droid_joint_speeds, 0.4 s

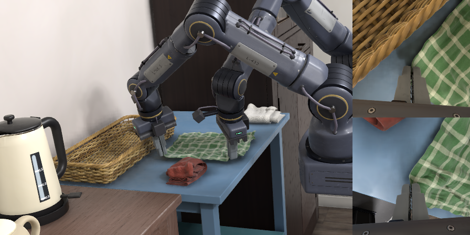R joints -56 62 -1 88 -30 62 38, 349 122 810, 13 -30 -94, 59 -74 32, 2. L joints 6 50 12 80 -15 51 -33, 560 128 810, 1 -31 -95, -71 -68 21, 2. Torso joints 449. Base. Camera -159 1558 1337, 41 -88 -26, -91 -39 -10

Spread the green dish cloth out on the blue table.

[-0.01, 0.07, 0.00, -0.06, 0.01, 0.00, 0.01, 0.95, 0.03, 0.02, -0.01, 0.00, 0.00, -0.02, -0.04, 1.00, 0.000, 0.000, 0.000, 0.000]
